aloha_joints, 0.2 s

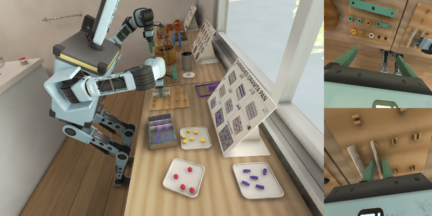R joints 128 5 -105 97 -85 75 -92, 437 46 30, 0 1 -100, 3 -100 -1, 22. L joints 156 65 -95 121 -64 104 -121, 391 301 257, 1 0 -100, 0 -100 0, 110. Torso joints 340. Base. Camera 565 -932 659, -11 79 -60, 99 4 -13
[2.729, 1.129, -1.660, 2.116, -1.113, 1.820, -2.109, 1.00, 2.241, 0.092, -1.825, 1.688, -1.476, 1.310, -1.598, 0.20, 0.340, 0.000, 0.000, 0.000]

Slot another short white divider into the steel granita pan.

[2.729, 1.129, -1.660, 2.116, -1.113, 1.820, -2.109, 1.00, 2.241, 0.094, -1.825, 1.690, -1.476, 1.309, -1.599, 0.15, 0.340, 0.000, 0.000, 0.000]
